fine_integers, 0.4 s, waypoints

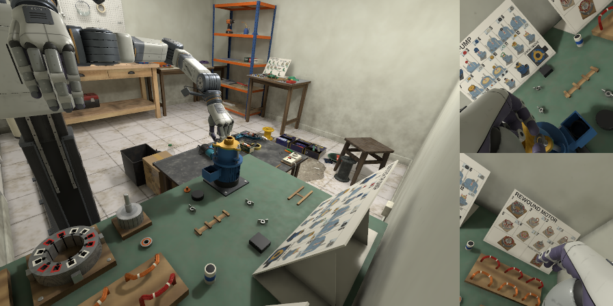R 440 115 430, 0 0 -100, 100 0 0, 96, tips 15 -12 123, 21 106 124, 4 106 125, -13 107 122, -28 104 102. L 325 512 195, 1 -4 -100, -100 2 -1, 4, tips 17 -30 107, 19 -55 108, 6 -44 68, -9 -42 60, -21 -40 54. Base. Camera 920 115 537, -69 54 -48, 59 81 6
44004,11525,42956,-22190,-22233,-90,9600,1497,-1205,12306,2111,10566,12423,395,10635,12532,-1254,10671,12162,-2814,10438,10221,32504,51209,19471,21806,-22335,503,446,1723,-3002,10690,1863,-5532,10804,643,-4364,6772,-949,-4172,5968,-2105,-4036,5406,0,0,0

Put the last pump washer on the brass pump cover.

44002,11523,42958,-22189,-22232,-91,9600,1492,-1200,12307,2112,10562,12425,393,10631,12533,-1256,10666,12164,-2815,10434,10224,32504,51209,19171,21807,-22329,502,150,1679,-3119,10586,1975,-5222,10702,635,-4365,6763,-959,-4192,5955,-2105,-3982,5445,-12,-3,2
